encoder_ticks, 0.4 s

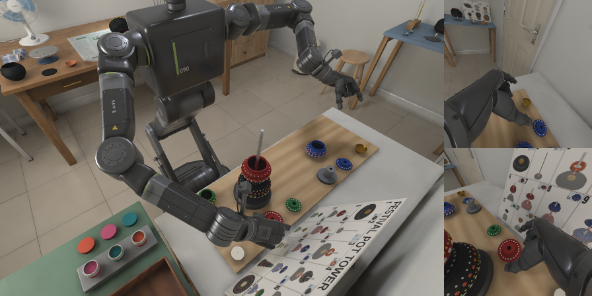R joints 64 28 -79 56 119 -44 -15, 576 -70 846, -31 53 -79, 87 50 0, 59, tips 15 -3 124, 15 97 126, 6 44 74, -10 41 66, -22 39 60. L joints 50 85 -66 127 17 -74 155, 459 439 995, 73 -13 -67, -18 -98 0, 64, tips 15 7 124, 15 -100 125, 6 -44 74, -10 -40 66, -21 -39 60. Torso joints 324. Base. Camera 742 -383 1515, -55 41 -73, 61 79 -1
2780,2365,1154,2685,3400,1551,1880,59,15,-3,124,15,97,126,6,44,74,-10,41,66,-22,39,60,2614,3017,1301,3495,2247,1210,3812,64,15,7,124,15,-100,125,6,-44,74,-10,-40,66,-21,-39,60,324,0,0,2048

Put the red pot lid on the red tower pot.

2776,2358,1154,2677,3397,1556,1875,59,15,-3,124,15,97,126,6,44,74,-10,41,66,-21,39,59,2614,3017,1301,3495,2247,1211,3812,64,15,7,124,15,-100,125,6,-44,74,-10,-40,65,-21,-39,59,324,0,0,2048
